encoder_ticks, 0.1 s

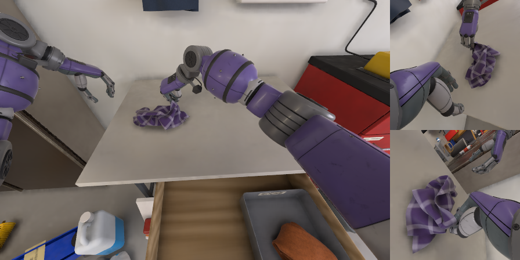R joints 109 5 -66 57 78 -61 -52, 668 91 182, 38 -2 -93, 3 100 -1, 0, tips 13 39 124, 22 49 125, 4 47 124, -12 47 122. L joints 95 43 -21 67 73 -95 -39, 616 343 239, 0 0 -100, -69 72 0, 38, tips 15 -20 124, 21 -74 125, 4 -73 126, -12 -74 122. Torso joints 343. Base. Head 0 46. Camera 191 0 498, 70 0 -72, 0 -100 0
3294,2110,1303,2692,2937,1352,1456,0,13,39,124,22,49,125,4,47,124,-12,47,122,3126,2540,1815,2813,2875,968,1599,38,15,-20,124,21,-74,125,4,-73,126,-12,-74,122,343,0,0,2048,2048,2570

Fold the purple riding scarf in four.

3320,2112,1315,2698,2944,1323,1468,0,17,54,119,20,39,121,4,46,124,-12,47,122,3126,2540,1815,2813,2875,968,1599,38,15,-20,124,21,-73,125,4,-73,126,-12,-74,122,343,0,0,2048,2049,2570
